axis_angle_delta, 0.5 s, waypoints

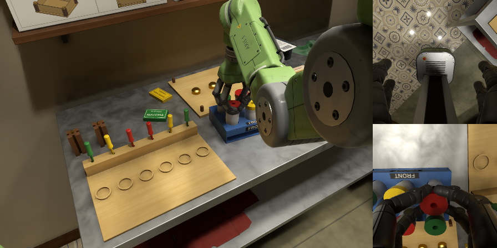R 316 -607 110, 0 0 -100, 74 67 0, 1, tips 19 -11 142, 18 6 141, -18 20 146, -18 -22 146. L 389 15 218, 0 0 -100, 0 -100 0, 126, tips 18 74 147, 18 -74 147, -18 -74 147, -18 74 147. Base. Camera 178 0 554, 34 -70 -63, -92 -39 -6

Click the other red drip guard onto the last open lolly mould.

right position: -0.1 0.1 -2.1; gripper: 0.0; thumb: -0.1 0.5 -0.2; index: 0.0 -0.8 -0.4; middle: 0.0 -2.5 -1.2; ring: 0.0 2.8 -1.3
left position: 0.0 0.0 0.0
base: 0.0 0.0 0.0
